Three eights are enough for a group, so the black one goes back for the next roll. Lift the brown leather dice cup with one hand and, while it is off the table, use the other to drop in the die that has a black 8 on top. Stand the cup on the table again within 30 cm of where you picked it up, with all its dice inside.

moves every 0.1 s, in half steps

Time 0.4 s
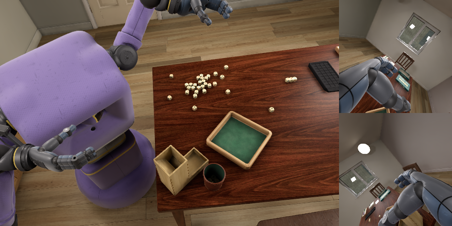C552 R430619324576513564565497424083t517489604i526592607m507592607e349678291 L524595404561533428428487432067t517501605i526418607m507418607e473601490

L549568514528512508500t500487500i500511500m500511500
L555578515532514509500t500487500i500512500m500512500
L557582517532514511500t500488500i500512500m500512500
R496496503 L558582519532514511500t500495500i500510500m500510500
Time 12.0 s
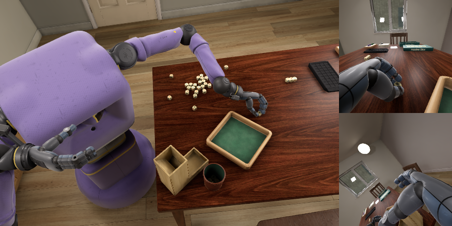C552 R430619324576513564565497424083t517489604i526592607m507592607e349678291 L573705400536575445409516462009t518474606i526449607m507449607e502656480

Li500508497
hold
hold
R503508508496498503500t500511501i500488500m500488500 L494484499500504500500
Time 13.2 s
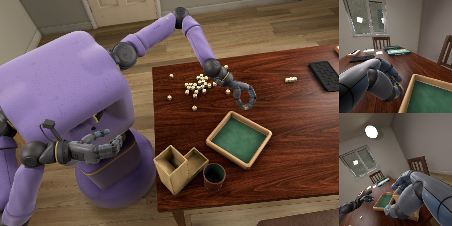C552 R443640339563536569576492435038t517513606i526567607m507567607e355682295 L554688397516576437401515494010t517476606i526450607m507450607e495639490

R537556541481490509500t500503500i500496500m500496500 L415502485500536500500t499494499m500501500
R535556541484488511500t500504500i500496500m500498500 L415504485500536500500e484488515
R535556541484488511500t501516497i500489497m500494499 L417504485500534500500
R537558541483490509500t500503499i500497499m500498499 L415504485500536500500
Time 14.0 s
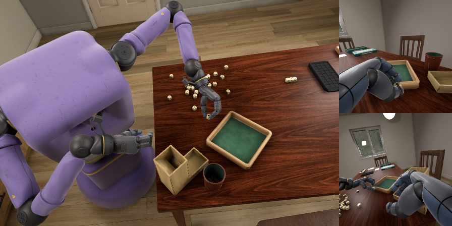C552 R461667357545560566587488452029t517518605i526563606m507563606e368686303 L516691390481576437412515545010t517475606i526450607m507450607e488637497

R540556536488490502500 L414528483500532500500e506532501
R540554534490490502500 L429540487500522500500e511538494
R535546531494492501500 L450546492500512500500e513538492
R528538526494494501500 L469538495e511536492
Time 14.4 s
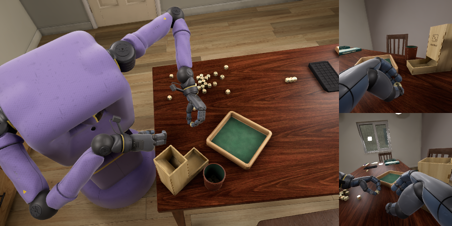C552 R470680364539565565590487459031t517517605i526563606m507563606e374689308 L500699387470575441421516560010t517475606i526450607m507450607e489644497

R521528519496494499500 L481528497e506538497
R514518512498496498500 L488520500e502534500
R508512509498498500500 L490516500e502528500
R503504506 L494510501e504516499
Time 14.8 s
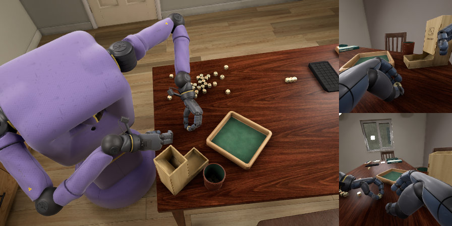C552 R474685367537567565591486462031t517517605i526563606m507563606e377690311 L498704387470575441422516560010t517475606i526450607m507450607e489651497

Le505506495
Lt499493498
Lt499492498i500505498
Lt499491498i500506498m500502500
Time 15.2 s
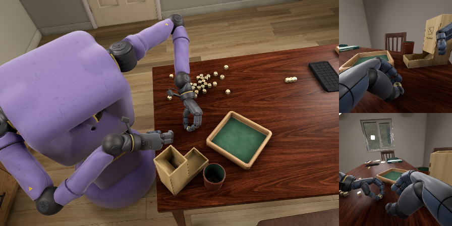C552 R474686368537567564592486462031t517517605i526563606m507563606e377689311 L498705386470575441422516560009t517475606i526450607m507450607e489652497

Lt499491497
Lt499490497i500507497m500503499
R496494499 Lt499489497
hold
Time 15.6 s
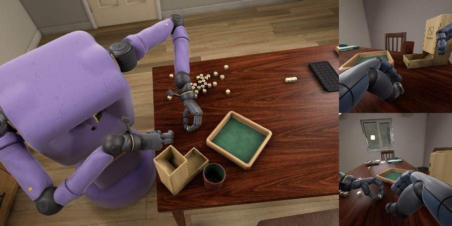C552 R474685367537567565591486462031t517517605i526563606m507563606e377689311 L498705386470575441422516560009t517474606i526450607m507450607e489652497

R496496501
hold
hold
L498496500500500500500
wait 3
Lt499492498i500506498m500502500
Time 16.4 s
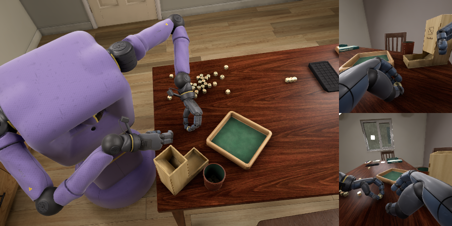C552 R474685367537567565591486462031t517517605i526563606m507563606e377689311 L498705386470575441422516560009t518474606i526450607m507450607e489652497

L498498500t500497499i500502499m500501500
L498500500502500500500t500501500i500499500m500499500
Lt500503500i500497500m500497500
Lt499505500i500495500m500495500
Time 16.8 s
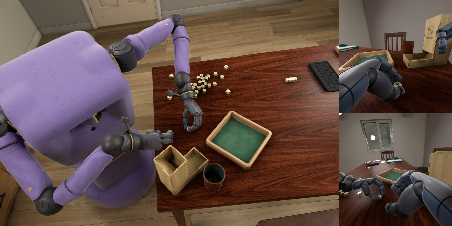C552 R474685367537567564591486462031t517517605i526563606m507563606e377689311 L497705386470576442422516560012t518476606i526449607m507449607e489652497

Lt499511500i500487500m500487500
Lt499509500m500485499
Lt499504500i500492500m500486499
Lt498503500m500496500
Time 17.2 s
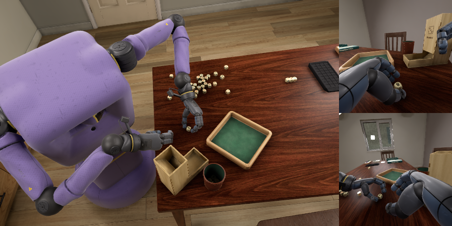C552 R474685367537567565591486462031t517517605i526563606m507563606e377689311 L498705386470576442422516560032t518483605i526435607m507435607e489652497

Lt498502500m500501500
hold
L496496503t497502500m500501500
hold
L498492500
L500488500t497509500i500494500m500494500
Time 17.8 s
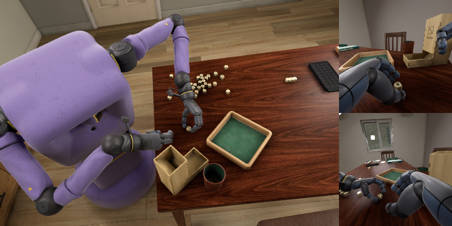C552 R474685367537567565591486462031t517517605i526563606m507563606e377689311 L497705387470576442422515560031t517483605i526437607m507437607e489652497

L500480500t499520500i500482500m500482500
L500470502500502500500t501526498i500472500m500477500
R501500504 L503458504m500480500
R507504505 L508446501500502502500m500486499
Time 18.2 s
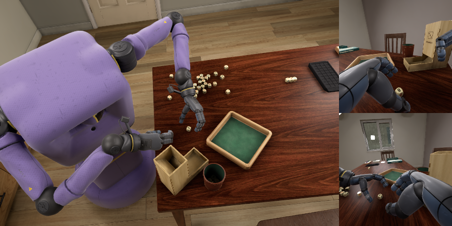C552 R474685368537567564591486462031t517517605i526563606m507563606e377689311 L498699387470576442422515561077t516507605i526414607m507414607e487649498

R511510508500500498500 L518438485499504504500t501504499
R516512510 L527434465499504504500
R518516511500502498500 L533444444497502509500
R520518513 L537460431498500511500
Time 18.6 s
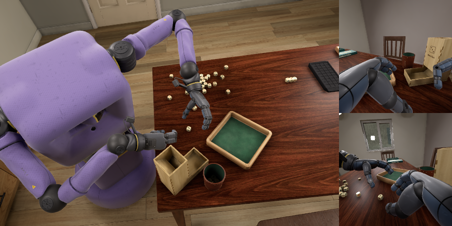C552 R478689370538567564591485462031t517517605i526563606m507563606e379691314 L504686380465574442423513562083t517511604i526408606m507408606e492646493

R525520514500500498500 L538470423498500512500
R524518512499502496500e516496512 L538476423498500512500
R520516513e515486504 L538480421498498511500
R518514511e516482499 L538484421498498511500
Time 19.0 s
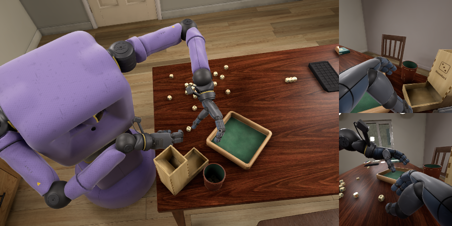C552 R484693372540566564591483461031t517517605i526563606m507563606e382690316 L513681362459570441422506562083t517511604i526408606m507408606e504650477

R516512510500500498500e514484502 L537488425498498511500
R513510508e511488502 L535492429498498511500
R509508507e511490502 L529494439499498508500
R505506505500502498500e508490499 L523498452499500506500e515502445
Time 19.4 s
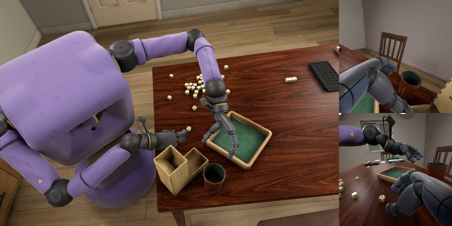C552 R487696374540566564590482461031t517517605i526563606m507563606e385687317 L521680347454566440421500561083t517511604i526408606m507408606e510652462

R503502504e508488497 L515498469
R500498502e506488497 L507498483
R498498502 L501500492500498500500
R498498500 L498498498
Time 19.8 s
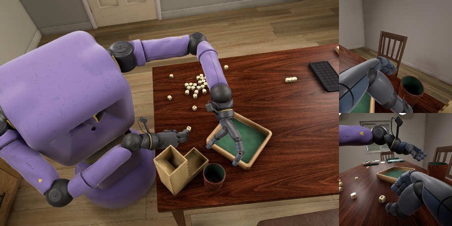C552 R488697375541566563590482460031t517517605i526563606m507563606e386685316 L524680342453565440421500562083t517511604i526408606m507408606e511652456

hold
hold
hold
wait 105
R512502512e517486507 L489512484
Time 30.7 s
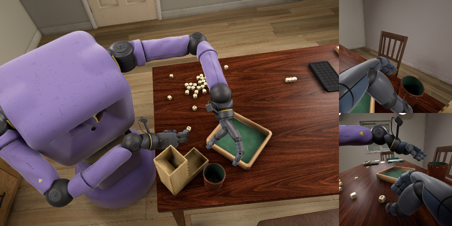C552 R488697375541566563590482460031t517517605i526563606m507563606e386686316 L524681341453565440421500561083t517511604i526408606m507408606e511652456

R527506526e531474517 L483528468
R536512535e541468526 L476536461
R536516535e538476534 L472534462498500498500
R527518528e528494534 L473530468
